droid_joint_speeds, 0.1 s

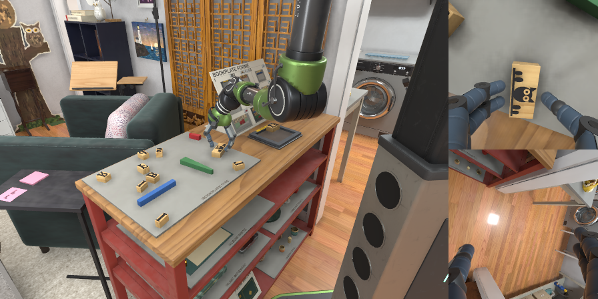R joints 18 -17 125 0 -110 0, 411 -329 200, 59 -19 -78, 75 -24 62, 126, tips 0 -75 146, 12 74 147, -12 74 147. L joints 14 -3 87 -36 -61 -117, 455 376 42, 1 1 -100, 41 91 1, 46, tips 0 32 146, 12 -31 147, -12 -31 147. Torso joints 815. Base. Camera -462 428 527, 87 -7 -48, -8 -100 0

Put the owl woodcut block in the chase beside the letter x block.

[0.00, 0.00, 0.00, 0.00, 0.00, 0.00, 0.00, 0.000, 0.000, 0.000, 0.000, 0.000, 0.000, 0.000, 0.000, 0.000, 0.00, 0.00, -0.04, -0.01, 0.03, 0.03, 0.71, 0.000, 0.000, 0.000, 0.000, 0.000, 0.000, 0.000, 0.000, 0.000, 0.000, 0.000, 0.000, 0.00]
